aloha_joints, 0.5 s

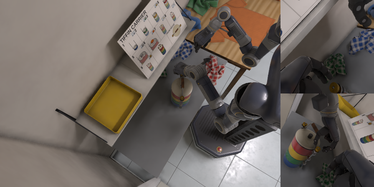R joints -10 13 18 109 38 -105 -60, 409 -112 343, 4 8 -100, 38 92 9, 24, tips 15 20 124, 15 74 125, 6 44 75, -10 40 66, -21 39 60. L joints 10 4 -36 107 -3 -73 9, 436 52 277, 0 0 -100, -96 29 0, 30, tips 15 -24 124, 24 -70 126, 6 -70 125, -10 -40 66, -21 -39 59. Torso joints 842. Base. Camera 207 579 1484, 29 -21 -93, -82 -55 -13
[0.181, 0.072, -0.628, 1.864, -0.060, -1.280, 0.162, 0.31, 0.015, -0.024, 0.124, 0.024, -0.070, 0.126, 0.006, -0.070, 0.125, -0.010, -0.040, 0.066, -0.021, -0.039, 0.059, -0.176, 0.231, 0.311, 1.901, 0.663, -1.836, -1.047, 0.25, 0.015, 0.020, 0.124, 0.015, 0.074, 0.125, 0.006, 0.044, 0.075, -0.010, 0.040, 0.066, -0.021, 0.039, 0.060, 0.842, 0.000, 0.000, 0.000]

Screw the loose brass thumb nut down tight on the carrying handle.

[0.242, 0.059, -0.554, 2.052, 0.079, -1.400, 0.154, 0.37, 0.015, -0.021, 0.124, 0.024, -0.072, 0.126, 0.006, -0.072, 0.125, -0.010, -0.040, 0.066, -0.021, -0.039, 0.060, -0.176, 0.230, 0.311, 1.903, 0.663, -1.836, -1.046, 0.25, 0.015, 0.019, 0.124, 0.015, 0.074, 0.125, 0.006, 0.044, 0.074, -0.010, 0.040, 0.066, -0.021, 0.039, 0.059, 0.842, 0.000, 0.000, 0.000]
